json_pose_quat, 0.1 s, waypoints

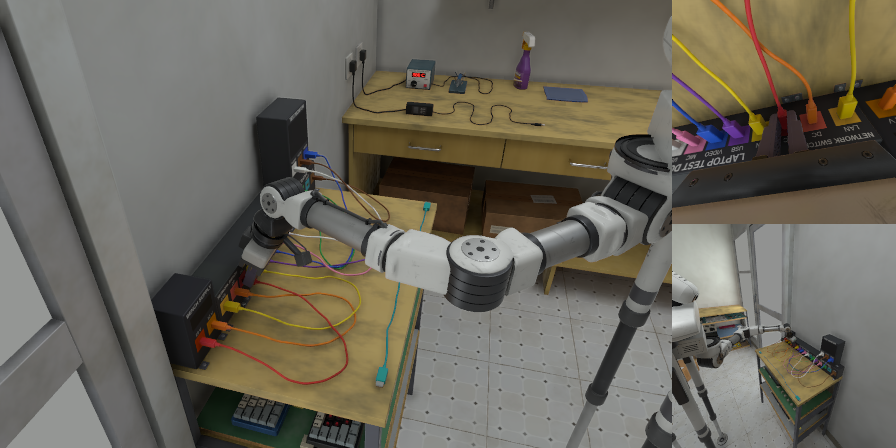R 931 141 58, 39 0 -92, 0 100 0, 11. Base. Camera 525 847 721, 25 -79 -56, -96 -29 -2
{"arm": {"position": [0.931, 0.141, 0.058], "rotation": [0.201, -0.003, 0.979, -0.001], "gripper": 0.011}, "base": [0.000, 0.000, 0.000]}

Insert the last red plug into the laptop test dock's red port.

{"arm": {"position": [0.931, 0.142, 0.057], "rotation": [0.202, -0.003, 0.979, -0.002], "gripper": 0.000}}
